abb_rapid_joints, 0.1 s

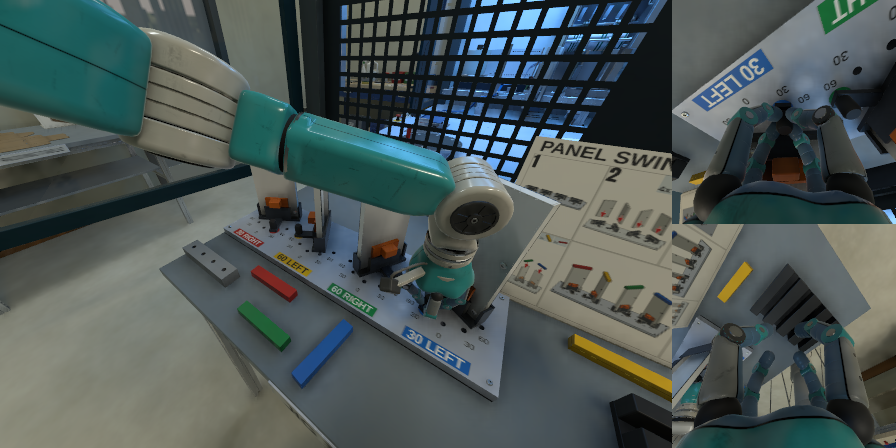R joints 42 75 -48 127 79 -88 -109, 345 -329 217, 0 0 -100, -98 21 0, 36, tips 0 -24 123, 25 0 123, 0 25 123, -25 0 123. L joints 61 11 -80 73 56 -72 -10, 428 -10 44, 11 -5 -99, -5 100 -5, 10, tips 0 12 122, 12 0 122, 0 -12 122, -12 0 122. Torso joints 571. Base. Head 25 37. Camera 155 37 376, 73 34 -60, 42 -91 0
T_ROB_R: MoveAbsJ [41.6,75.2,-47.7,127.3,79.4,-88.2,-109.2], vmax, fine, tool0;
T_ROB_R: g_MoveTo 36.1;
T_ROB_R: Set_thumb [0.0,-24.5,123.1];
T_ROB_R: Set_index [24.8,0.0,122.9];
T_ROB_R: Set_middle [0.0,25.0,122.9];
T_ROB_R: Set_ring [-24.9,0.0,123.3];
T_ROB_L: MoveAbsJ [60.8,10.6,-79.7,72.6,56.3,-72.4,-10.0], vmax, fine, tool0;
T_ROB_L: g_MoveTo 10.3;
T_ROB_L: Set_thumb [0.0,11.9,121.6];
T_ROB_L: Set_index [11.7,0.0,121.6];
T_ROB_L: Set_middle [0.0,-11.8,121.8];
T_ROB_L: Set_ring [-12.4,0.0,121.6];
Set_torso [571.0];
Set_base [0.0,0.0,0.0];
Set_head [25.0,36.5];

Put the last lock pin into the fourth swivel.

T_ROB_R: g_MoveTo 36.6;
T_ROB_R: Set_thumb [0.0,-24.1,122.4];
T_ROB_R: Set_index [25.3,0.0,123.6];
T_ROB_R: Set_ring [-25.5,0.0,123.2];
T_ROB_L: MoveAbsJ [60.5,10.1,-79.9,71.6,56.1,-71.9,-10.5], vmax, fine, tool0;
T_ROB_L: g_MoveTo 0.0;
T_ROB_L: Set_thumb [0.0,-17.1,97.6];
T_ROB_L: Set_index [-25.3,-2.5,87.6];
T_ROB_L: Set_middle [0.0,26.1,85.8];
T_ROB_L: Set_ring [22.6,-3.0,90.7];
